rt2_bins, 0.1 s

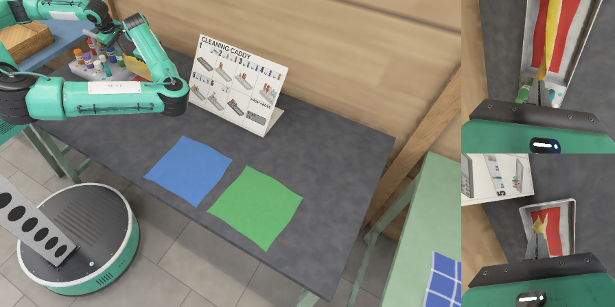R 610 -212 200, 26 0 -97, -97 0 -26, 2. L 611 -11 198, 26 0 -97, -97 1 -26, 2. Base. Camera -158 -1048 1008, 52 32 -79, 52 -85 0

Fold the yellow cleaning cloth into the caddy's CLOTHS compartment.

0 128 128 128 128 128 128 255 128 128 128 128 128 128 253 128 128 128
